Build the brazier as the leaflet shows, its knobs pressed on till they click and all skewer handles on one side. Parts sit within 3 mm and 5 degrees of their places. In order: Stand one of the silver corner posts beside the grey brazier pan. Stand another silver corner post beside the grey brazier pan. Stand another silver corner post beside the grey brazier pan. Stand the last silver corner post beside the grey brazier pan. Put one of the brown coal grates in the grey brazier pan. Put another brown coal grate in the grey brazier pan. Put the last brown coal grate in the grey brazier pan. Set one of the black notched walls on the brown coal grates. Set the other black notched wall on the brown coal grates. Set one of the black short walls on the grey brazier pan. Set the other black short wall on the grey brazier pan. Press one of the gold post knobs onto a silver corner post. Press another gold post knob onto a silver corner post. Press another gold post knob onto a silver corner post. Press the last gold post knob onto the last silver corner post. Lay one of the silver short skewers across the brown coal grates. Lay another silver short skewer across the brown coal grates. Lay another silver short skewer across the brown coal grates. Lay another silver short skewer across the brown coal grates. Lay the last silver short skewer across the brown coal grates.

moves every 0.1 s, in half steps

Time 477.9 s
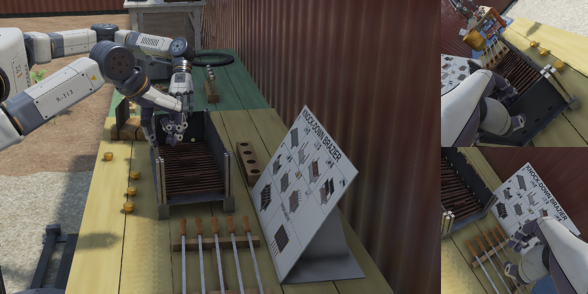C524 R467613518500600500584500554025t515527624i524566625m506566625r490540566l479539560e383594462 L462648651502599488502512599021t515471624i521435625m504436625r488435622l472433609e395598720

L492444510500494500500
L478460522500486500500
L464472537500478500500e443480541
L450484550501470502500e422482548
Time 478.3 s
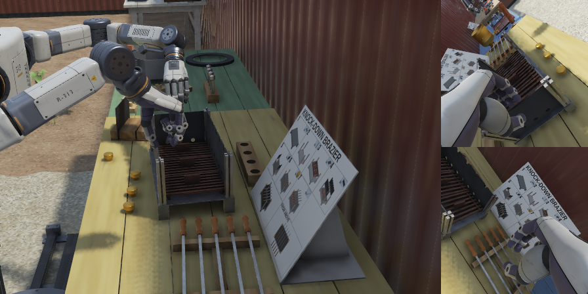C524 R467613518500600500584500554025t515527624i524566625m506566625r490540566l479539560e383594462 L457638657503599489490511599021t515471624i521435625m504436625r488435622l472433609e387594725

L445490556501466502500e411490550
L442496559501464502500e404496545
L443498557500464500500e399496538
L444502558500464500500e398496532
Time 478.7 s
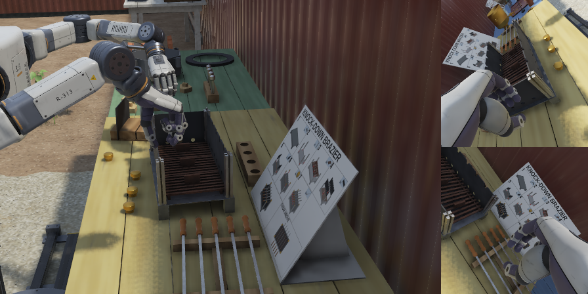C524 R467614518500600500584500554025t515527624i524566625m506566625r490540566l479539560e383593462 L445638669506599491464511593021t515471624i521435625m504436625r488435622l472433609e368593735

L444504558499464503500
L444504558499464503500
L443506557501464502500
L444508558501464502500
